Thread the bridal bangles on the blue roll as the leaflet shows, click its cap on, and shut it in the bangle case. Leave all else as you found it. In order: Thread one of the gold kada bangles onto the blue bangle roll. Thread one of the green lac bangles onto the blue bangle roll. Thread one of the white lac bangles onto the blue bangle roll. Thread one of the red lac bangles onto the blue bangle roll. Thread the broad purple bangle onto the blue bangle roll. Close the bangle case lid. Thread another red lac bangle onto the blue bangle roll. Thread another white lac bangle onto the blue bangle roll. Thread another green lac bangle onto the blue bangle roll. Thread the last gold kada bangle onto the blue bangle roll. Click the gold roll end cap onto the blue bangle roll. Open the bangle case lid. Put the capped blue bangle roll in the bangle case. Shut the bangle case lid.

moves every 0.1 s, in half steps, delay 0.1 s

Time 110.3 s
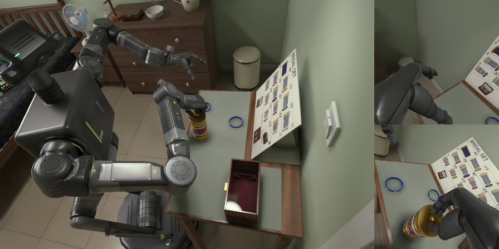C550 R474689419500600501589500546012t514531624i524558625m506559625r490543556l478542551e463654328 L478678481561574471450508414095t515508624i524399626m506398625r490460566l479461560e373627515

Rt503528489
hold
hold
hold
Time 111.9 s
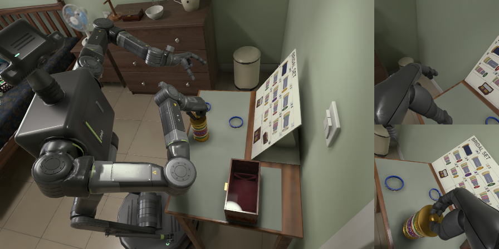C550 R474692419500600501589500546013t513531624i524558625m507560625r490543556l478542551e463655328 L478678481561574471450508414095t515508624i524399626m506398625r490460566l479461560e373627515

Rt503524491
R498496496t504528489i498486494m500486493
Rt504529488i498485494m500485493
R498496496t504530488
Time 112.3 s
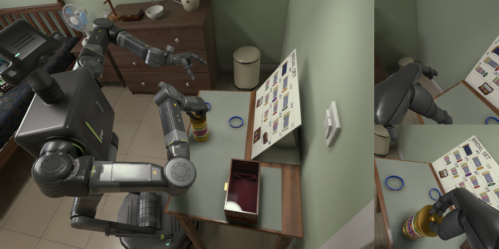C550 R474692419500600501589500546012t513531624i524557625m505559625r490543556l478542551e463655328 L478678481561574471450508414095t515508624i524399626m506398625r490460566l479461560e373627515

Rm500485492
hold
Rt503527489i496487495m500486493
Rt503526490i496488495
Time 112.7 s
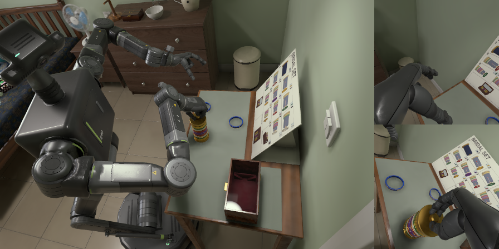C550 R474692419500600501589500546012t513531624i525557625m506560625r490543556l478542551e463655328 L478678481561574471450508414095t515508624i524399626m506398625r490460566l479461560e373627515

Rt501514496i498494498m500493497
Rt500501500i501500500m499500500
Rt500499500i501501500m499501500
Rt500499500i501501500m500501500
